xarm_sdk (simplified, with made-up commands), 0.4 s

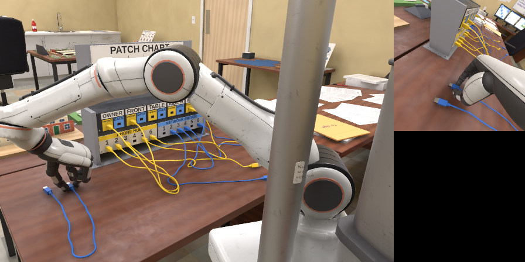R 487 526 19, 18 8 -98, 44 -90 0, 1, tips 23 49 174, 23 82 175, 9 62 96, -14 58 86, -30 57 78. Base. Camera -389 388 508, 90 -26 -36, -27 -96 2
arm.set_servo_cartesian([486.8, 525.8, 19.0, 179.9, -11.2, 26.1])
arm.set_gripper_position(9)
arm.move_thumb(22.6, 49.1, 174.1)
arm.move_index(23.1, 81.6, 175.1)
arm.move_middle(9.2, 61.9, 96.1)
arm.move_ring(-13.7, 58.3, 85.7)
arm.move_little(-30.0, 57.4, 77.6)
base.move(0.0, 0.0, 0.0)

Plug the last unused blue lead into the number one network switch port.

arm.set_servo_cartesian([487.0, 524.9, 13.9, 179.9, -11.2, 24.7])
arm.set_gripper_position(0)
arm.move_thumb(22.3, 54.4, 172.9)
arm.move_index(23.5, 77.2, 174.1)
arm.move_middle(9.2, 62.0, 90.9)
arm.move_ring(-14.7, 59.5, 80.5)
arm.move_little(-30.5, 59.1, 72.6)
base.move(0.0, -0.1, 0.0)
